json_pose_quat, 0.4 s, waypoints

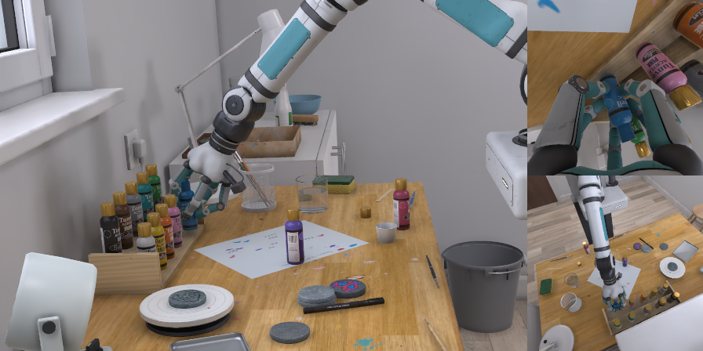R 764 -135 821, 53 -7 -84, 83 -11 54, 35, tips 0 -27 146, 21 -7 146, 15 19 146, -16 20 146, -22 -8 147. Camera 376 1409 1268, 14 -96 -24, -99 -13 -6
{"arm": {"position": [0.764, -0.135, 0.821], "rotation": [0.210, 0.723, 0.632, 0.186], "gripper": 0.035, "thumb": [0.000, -0.027, 0.146], "index": [0.021, -0.007, 0.146], "middle": [0.015, 0.019, 0.146], "ring": [-0.016, 0.020, 0.146], "little": [-0.022, -0.008, 0.147]}}

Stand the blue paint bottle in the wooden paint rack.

{"arm": {"position": [0.767, -0.135, 0.813], "rotation": [0.212, 0.723, 0.631, 0.187], "thumb": [0.000, -0.028, 0.146], "index": [0.022, -0.007, 0.146], "middle": [0.015, 0.020, 0.146], "ring": [-0.016, 0.021, 0.146], "little": [-0.023, -0.008, 0.147]}}
